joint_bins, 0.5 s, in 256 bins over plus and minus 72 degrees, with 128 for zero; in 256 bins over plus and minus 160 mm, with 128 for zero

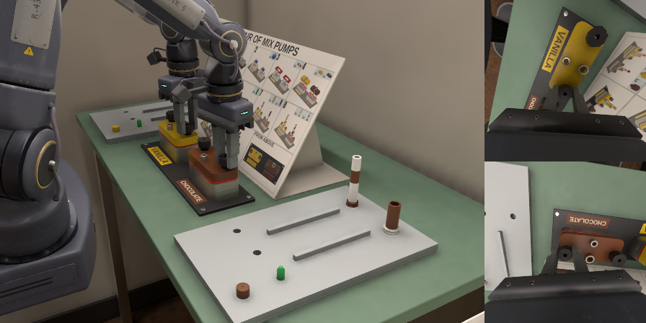R joints -55 37 -56 108 12 52 -15, 425 -154 72, 0 0 -100, -21 98 0, 27. L joints -5 37 31 102 -40 64 -13, 424 46 73, 0 0 -100, 93 36 0, 26. Torso joints 492. Base. Camera 83 -877 439, 42 80 -42, 88 -47 -1

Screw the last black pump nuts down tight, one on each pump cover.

116 145 103 128 155 135 209 0 143 135 150 128 114 136 33 1 128 128 128 128
